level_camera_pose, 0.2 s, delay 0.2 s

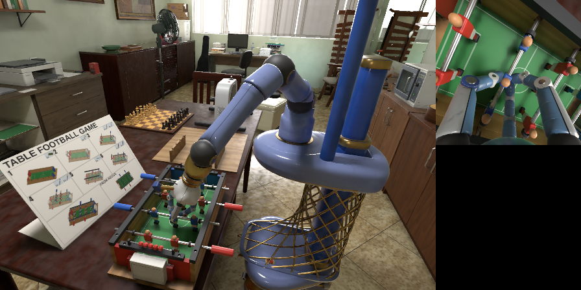R -118 553 586, -36 93 4, 22 4 98, 10, tips 0 -17 145, 10 7 143, -7 8 142. Base. Camera 620, 1 45 89, 100 -3 0
R470638397464593504522504598010t500500500i500500500m500500500 B500500500

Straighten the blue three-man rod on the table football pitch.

R470639397460591488522522595000t500521489i485485487m508486492
